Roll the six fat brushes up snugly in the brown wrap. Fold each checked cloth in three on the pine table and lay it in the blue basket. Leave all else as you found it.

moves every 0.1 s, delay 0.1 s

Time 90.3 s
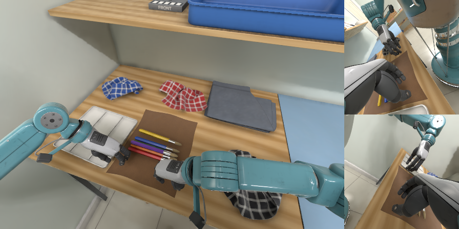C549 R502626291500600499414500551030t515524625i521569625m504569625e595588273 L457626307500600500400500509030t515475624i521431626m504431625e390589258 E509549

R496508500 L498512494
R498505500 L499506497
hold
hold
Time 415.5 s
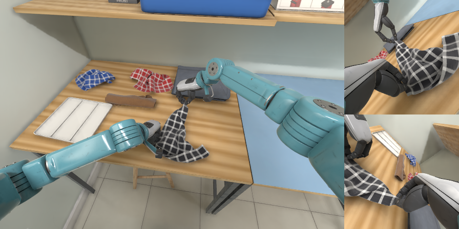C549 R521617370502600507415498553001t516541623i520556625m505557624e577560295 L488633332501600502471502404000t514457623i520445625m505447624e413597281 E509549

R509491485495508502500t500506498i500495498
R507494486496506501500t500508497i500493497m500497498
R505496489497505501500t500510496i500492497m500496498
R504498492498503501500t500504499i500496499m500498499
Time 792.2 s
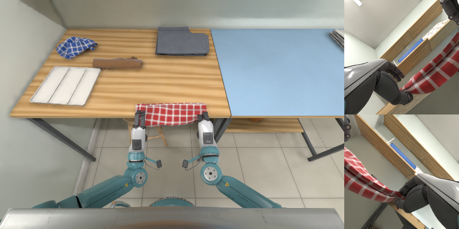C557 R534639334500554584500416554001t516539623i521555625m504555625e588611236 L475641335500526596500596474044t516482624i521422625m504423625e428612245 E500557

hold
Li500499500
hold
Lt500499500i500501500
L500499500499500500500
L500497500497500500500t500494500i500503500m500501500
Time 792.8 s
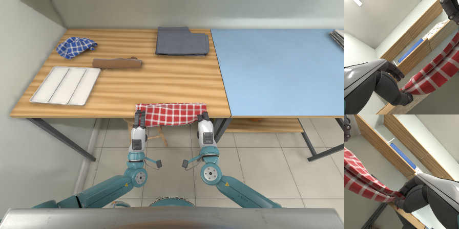C557 R534639334500554584500416554001t516539623i521555625m504555625e588611236 L475640335500527596500596473049t515484624i521422625m504420625e428612245 E500557

L499497500496500500500t500497500m500502500
L500498500497500500500t500496500i500505500m500505500
L500499500497500500500t500496500i500505500
L500499500496500500500m500504500
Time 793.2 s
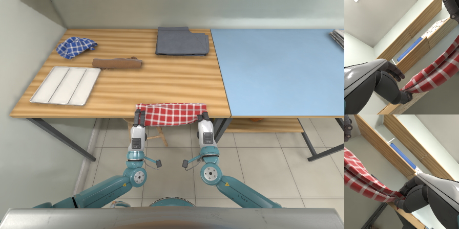C557 R534639334500554584500416554001t516539623i521555625m504555625e588611236 L475640335500531595500595469041t515481624i521426625m504424625e426611243 E500557

L500499500496500500500t500496500i500504500m500504500
L500499500497500500500t500497500i500503500m500504500
L500499500497500500500t500496500i500504500m500504500
L500499500497500500500i500503500m500504500
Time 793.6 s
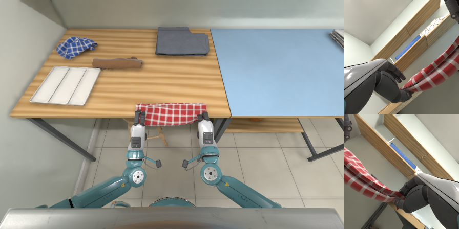C557 R534639334500554584500416554001t516539623i521555625m504555625e588611236 L475640335500536593500593464032t515476625i521431625m505429625e424611242 E500557

L499499499496500500500t500496500i500503500m500504500
L500499499495500500500t500499500i500501500m499500500
L500499500496500500500t500495499i500504499m500501500
L500499500496500500500t500497500i500503500m500502500
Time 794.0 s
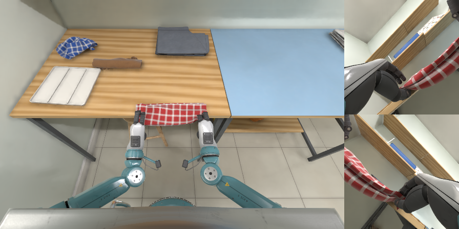C557 R534639334500554584500416554001t516539623i521555625m504555625e588611236 L475639334500543590500590457025t515473624i521434625m504431625e423611240 E500557

L500499500496500500500t500496500i500504500m500504500
L500499500495500500500t500497500i500503500m500504500
L500499499495500500500t500496500i500503500m500504500
L500499499496501500500i500503500m500504500
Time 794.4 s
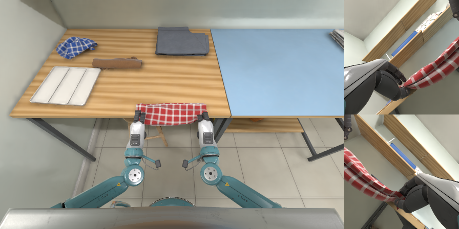C557 R534639334500554584500416554001t516539623i521555625m504555625e588611236 L475639334500549587500587451016t516468624i521439625m504436625e422611239 E500557

L500499500496500500500t500497500i500503500m500504500
L500499500495500500500t500499500i500501500m499500500
Lt500495498i500503499m500501499
Lt500489497i500507498m500503499
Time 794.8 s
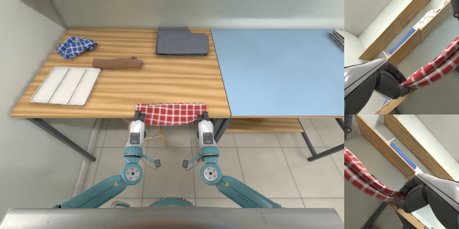C557 R534639334500554584500416554001t516539623i521555625m504555625e588611236 L475639334500554584500584446010t516465624i521441625m504439625e421610237 E500557

Lt501486496i500509497m501505499
Lt501490497
Lt501491497m500503499
Li499507498m500503499
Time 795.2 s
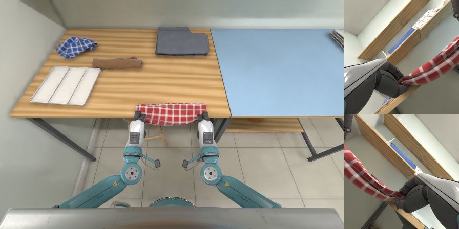C557 R534639334500554584500416554001t516539623i521555625m504555625e588611236 L475639334500554584500584446002t516460623i522444625m504442624e421610237 E500557

L500500500499500500500t500491497
hold
Lt500490496i499508497m500503499
L499500500
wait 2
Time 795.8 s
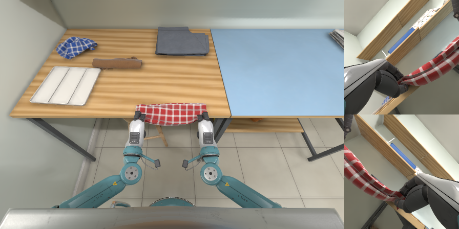C557 R534639334500554584500416554001t516539623i521555625m504555625e588611236 L475639334500554584500584446002t516460623i521444625m504443624e420610237 E500557

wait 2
R500498501 L500498501
R500495502 L500495502
R501492504 L500492503
R501490505500499499500 L500489504
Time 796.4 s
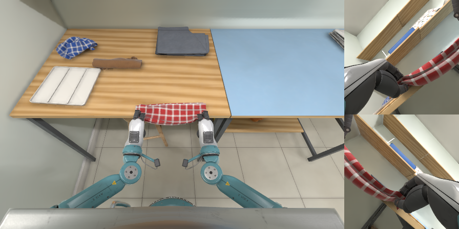C557 R534637334500554584500416554001t516539623i521555625m504555625e588611236 L475637334500554584500584446002t516460623i521444625m504443624e420610237 E500557

R500487506499499500500 L500487506
R500486507 L500486507499500500500
R501485508498500500500 L499485508498500500500
R501485509 L499485508498500500500
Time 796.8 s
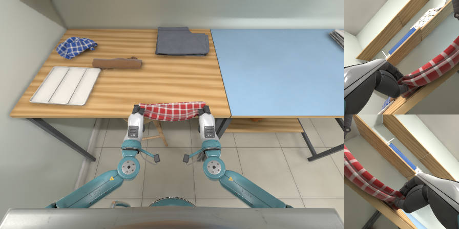C557 R535631338500556583500417556001t516539623i521555625m504555625e589611237 L475630338500556583500583444002t516460623i521444625m504443624e420610238 E500557

R500486509497500500500 L500486508497500500500
R500486509496500500500 L500486509497499500500
R500485509496500500500 L500485509497500500500
R500485509497500500500 L500485509496500500500
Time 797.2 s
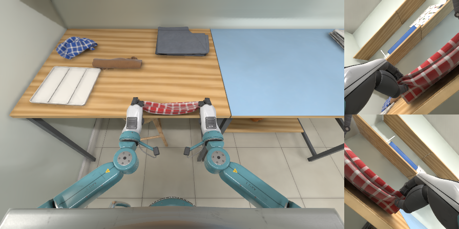C557 R535625341500560580500420560001t516539623i521555625m504555625e589611238 L475625341500559580500580441002t516460623i521444625m504443624e420610240 E500557

R499486509496500500500 L500486509496500500500
R500486509496500500500 L500486509496500500500
R500485509496500500500 L500486509496500500500
R500486509496500500500 L500485509496500500500
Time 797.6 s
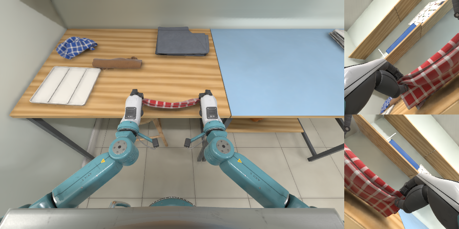C557 R535619345500565576500424565001t516539623i521555625m504555625e589610242 L475619345500564577500577436002t516460623i521444625m504443624e420610243 E500557

R500486509496500500500 L500486509496500500500
R500485509496500500500t500510496 L500486509496500500500
R500485509496500500500 L500486509496500500500
R500485509496500500500e503497518 L499485509496500500500
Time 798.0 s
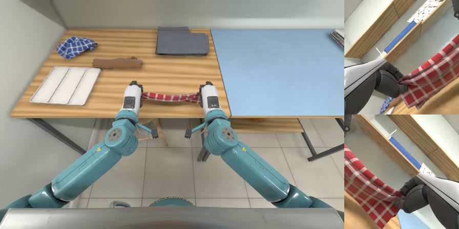C557 R534613349500570572500428570001t516539623i521555624m504555625e588609248 L475613349500569572500572431002t516460623i521444625m504443624e420609249 E500557

R501487508496500500500 L499486508496500500500
R500489507496500500500 L500489507496500500500
R500492505 L500491505
R500494503499500500500 L500494503499500500500
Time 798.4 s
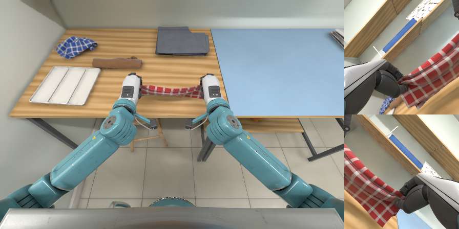C557 R534608351500573569500431573001t516539623i521555624m504555625e589608253 L475608351500572569500569428002t516460623i521444625m504443624e420607254 E500557

hold
R500499501 L500499501
hold
hold
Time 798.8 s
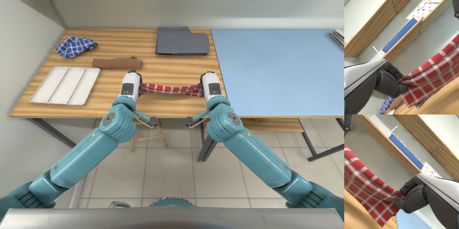C557 R535608352500573568500432573001t516539623i521555624m504555625e589608254 L475607352500573569500569427002t516460623i521444625m504443624e420607254 E500557

hold
hold
hold
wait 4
R500498500 L500499500
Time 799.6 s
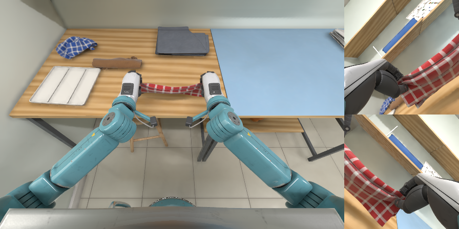C557 R535608352500573568500432573001t516539623i521555624m504555625e589608254 L475608352500573569500569427002t516460623i521444625m504443624e420607254 E500557

R500494500e492499493 L500494500e508499494
R500488500e486495488 L500488500e514495488
R500483499e485489487 L500483499e516490487
R500478499e486485489 L500479499e515486488
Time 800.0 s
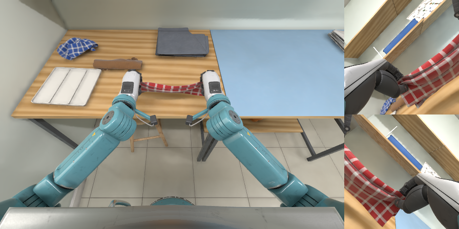C557 R535607354500573568500432573001t516539623i521555624m504555625e584611253 L475607353500573569500569427002t516460623i521444625m504443624e425610253 E500557

R500475500e486483490 L500475500e515484490
R500474500e487482492 L500474500e513482492
R500477500e489481493 L500477500e511481493
R500478500e491481493 L499478500e509481494
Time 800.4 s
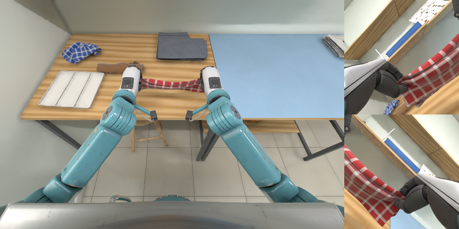C557 R534605356499573568500432573001t516539623i521555624m504555625e579611252 L475605356500573569500569427002t516460623i521444625m504443624e430611252 E500557

R501480500e492481494 L500480500e508481494
R500480500e493481494 L500480500e508481495
R500480500e493480495 L500480500e508481495
R500480500e493480495 L500479500e508480495
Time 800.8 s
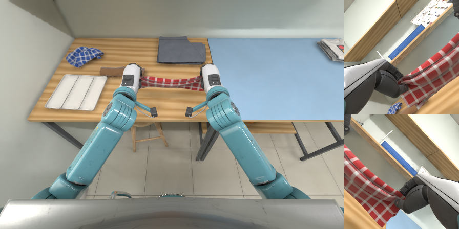C557 R535605359500573568500432573001t516539623i521555624m504555625e576612252 L475605359500573569500569427002t516460623i521444625m504443624e434612252 E500557

R500480500e493480495 L500479500e508480495
R500480500e493480495 L500480500e507480495
R500480500e493480495 L500481500e507480496
R500480500e493480495 L500480500e507480496
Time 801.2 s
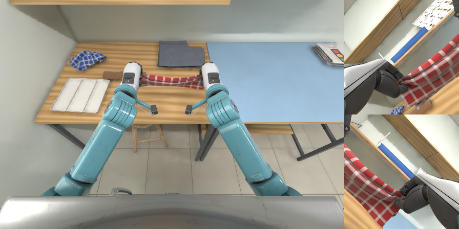C557 R535606361500573568500432573001t516539623i521555624m504555625e573612253 L475606361500573569500569427002t516460623i521444625m504443624e437612253 E500557

R500479500e493480496 L500479500e508480496
R500480500e493480496 L500480500e508480496
R500480500e492480496 L500480500e508480496
R500480500e491480495 L500480500e509480496
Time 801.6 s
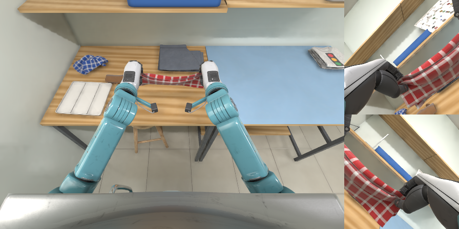C557 R535606363500573568500432573001t516539623i521555624m504555625e570613253 L475606363500573569500569427002t516460623i521444625m504443624e440612253 E500557

R499480500e490480495 L500480500e510480495
R500483500e490480494 L500483500e511480494
R501487500e489481493 L499488500e511481493
R500492500e489488494 L500493500e511488494
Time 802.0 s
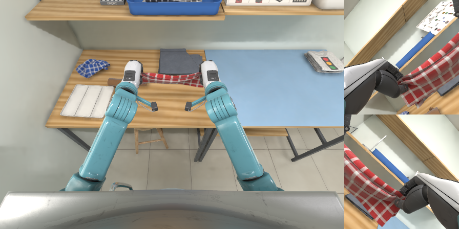C557 R535608365500573568500432573001t516539623i521555624m504555625e565613252 L475608365500573569500569427002t516460623i521444625m504443624e445613252 E500557

Re492496496 Le509496496
hold
R500500500
hold
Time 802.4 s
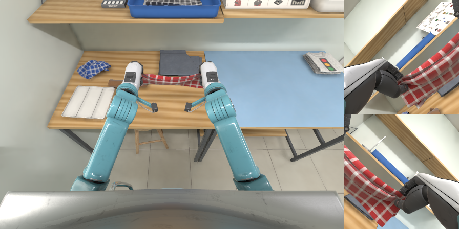C557 R535608365500573568500432573001t516539623i521555624m504555625e563613251 L475608365500573569500569427002t516460623i521444625m504443624e447613250 E500557

hold
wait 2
R500495500 L500495500499500500500e496499504
R500490500e508499507 L500490499e492499507
R500483499499500500500e515497513 L500483499e488497511
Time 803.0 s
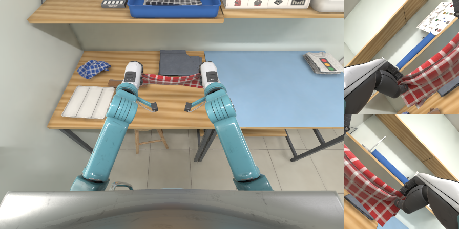C557 R534607365500573568500432573001t516539623i521555624m504555625e564613252 L475607365500573568500568427002t516460623i521444625m504443624e445613252 E500557

R500476499e517496517 L501476499e484496516
R500471499e520493521 L500471498e479493522
R500468498499500500500e522490526 L500468498499500500500e477490526
R500467498e523487529 L500466498e478487529
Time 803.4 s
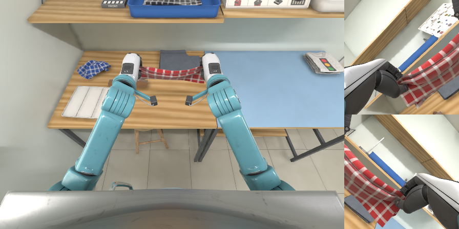C557 R534597364500574568500432574001t516539623i521555624m504555625e573610261 L475597364500573568500568427002t516460623i521444625m504443624e437610261 E500557

R500467498e522485530 L500467498499500500500e485487527
R500467498499500500500e516484529 L500467498499500500500e491487525
R500467498e506486525 L500467498499500500500e491485527
R500467497 L499467497499500500500e495485526
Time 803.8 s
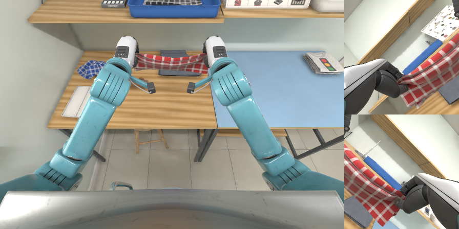C557 R534581363500574567500433574001t516539623i521555624m504555625e579604273 L475581363500574567500567426002t516460623i521444625m504443624e432604272 E500557

R500467496499500500500 L499467496499500500500e502487523
R500466496e496486522 L500467496499500500500e507487521
R500467495499500500500e503480526 L501467495499500500500e501482524
R500467495e502479526 L500467495e496478527
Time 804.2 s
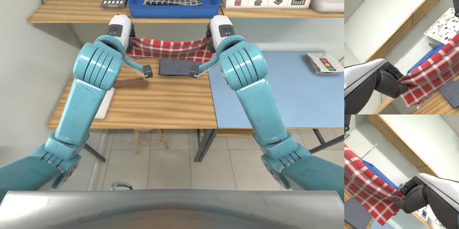C557 R535566361500575566500434575001t516539623i521555624m504555625e578598282 L475567361500575566500566425002t516460623i521444625m504443624e432598282 E500557

R500468495499500500500e497480524 L500467495499500500500e500478525
R499470495498500500500e498479522 L500470495498500500500e505481521
R500474495e503477521 L500474495e502480519
R501481497e503483515 L501481496e496483515
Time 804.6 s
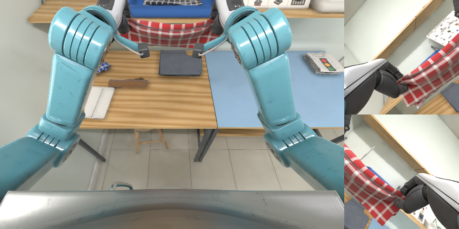C557 R534555359500576565500435576001t516539623i521555624m504555625e579589292 L475555359499576564500564424002t516460623i521444625m504443624e433589291 E500557

R500487498 L500488498e495487511
L499494500e497493505
R500498500 L499498500e499497502
hold
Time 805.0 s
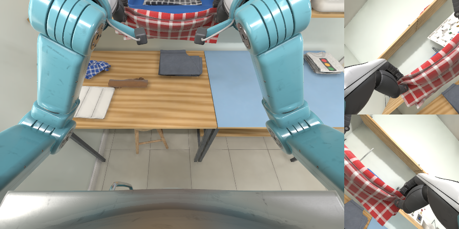C557 R534551358500577564500436577001t516539623i521555624m504555625e578586294 L475550358499577564500564423002t516460623i521444625m504443624e431586294 E500557

hold
hold
E500499
E500484
E500456
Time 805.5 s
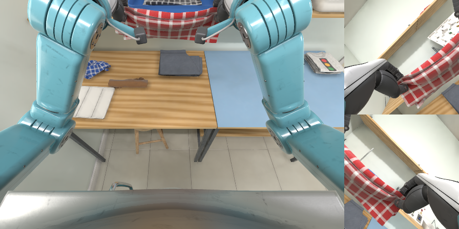C557 R535550359500576564500436576001t516539623i521555624m504555625e578586294 L475550358499577564500564423002t516460623i521444625m504443624e431586294 E500557

E500424
E500404
E500402
E500421
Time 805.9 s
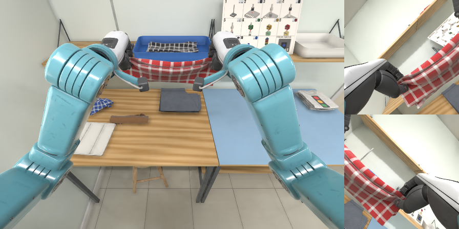C535 R534557355500576564500436576001t516539623i521555624m504555625e578593291 L474557355499577564500564423002t516460623i521444625m504443624e431592290 E500535

E500452
hold
hold
hold
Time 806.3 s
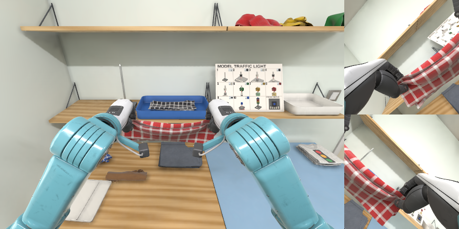C526 R534560354499576564499436576001t516539623i521555624m504555625e578596290 L474560354499577564501564423002t516460623i521444625m504443624e431595290 E500526

hold
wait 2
B501500500
B508500500
B519500500
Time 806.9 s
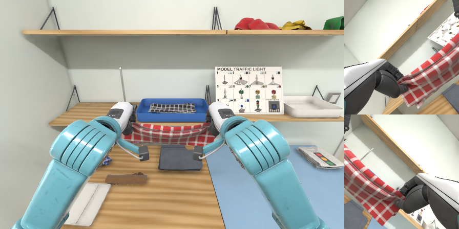C526 R534560355499576565499435576001t516539623i521555624m504555625e578596291 L474560354499576565501565424002t516460623i521444625m504443624e431596291 E500526

B531500500
B541500501
B550499501
L500500501 B556499501
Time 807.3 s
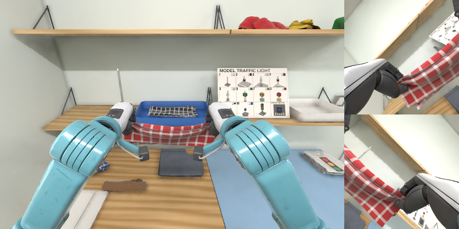C526 R534560354499576565499435576001t516539623i521555624m504555625e578596290 L474560354499576564501564424002t516460623i521444625m504443624e431596290 E500526

B561500500
B563500500
B563499501
B561499501
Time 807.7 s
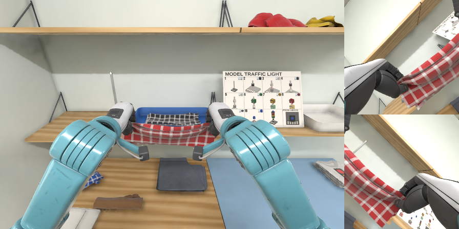C526 R534560354500577564499436577001t516539623i521555624m504555625e578596290 L474560354499577564501564423002t516460623i521444625m504443624e431595289 E500526

B557500501
B550500500
B542500500
B532500500
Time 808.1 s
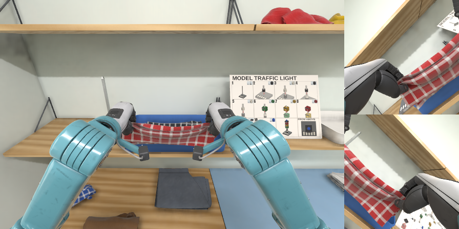C526 R534560354499577564499436577001t516539623i521555624m504555625e578596288 L474560354499577564501564423002t516460623i521444625m504443624e431595287 E500526

B521500501
B510499500
hold
R500499497
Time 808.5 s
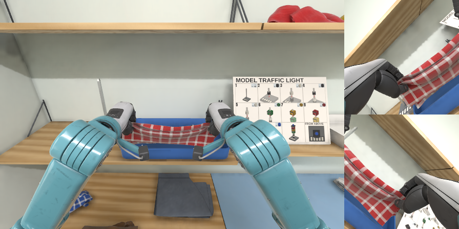C526 R534560354499576564499436576001t516539623i521555624m504555625e578596290 L474560354499577564500564423002t516460623i521444625m504443624e431595290 E500526

hold
hold
hold
hold
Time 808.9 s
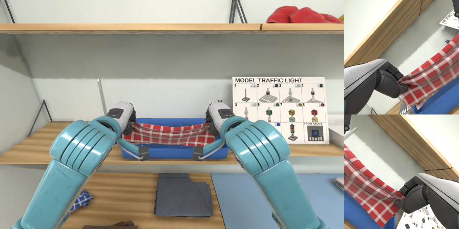C526 R534560354499577564499436577001t516539623i521555624m504555625e578596290 L474560354499577564501564423002t516460623i521444625m504443624e431595289 E500526

hold
hold
hold
hold
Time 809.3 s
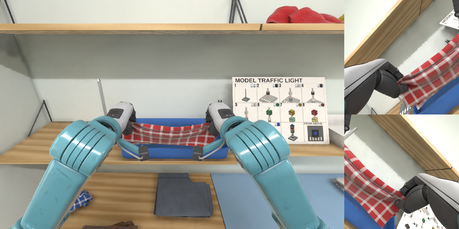C526 R534560354499576564499436576001t516539623i521555624m504555625e578596290 L474560354499577564500564423002t516460623i521444625m504443624e431595290 E500526

hold
hold
hold
hold
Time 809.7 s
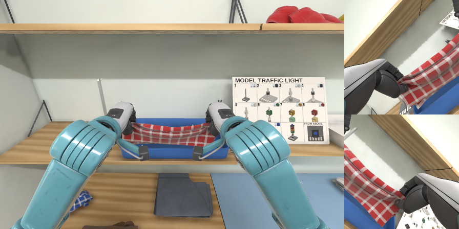C526 R534560354499576564499436576001t516539623i521555624m504555625e578596290 L474560354499577564500564423002t516460623i521444625m504443624e431595290 E500526

hold
hold
R500499504 L500499504
R501498509 L501498509
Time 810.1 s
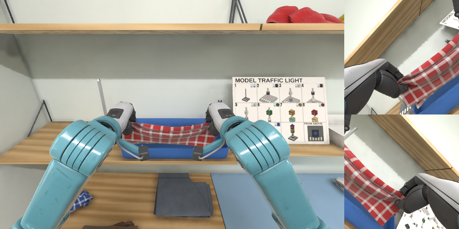C526 R534560355499576564499436576001t516539623i521555624m504555625e578596290 L474560354499577564501564423002t516460623i521444625m504443624e431595290 E500526

R502497515499500500500 L502497515
R502496520 L502496521499500500500
R502496525499500500500 L502496525498501500500
R502497528499500500500 L502496528
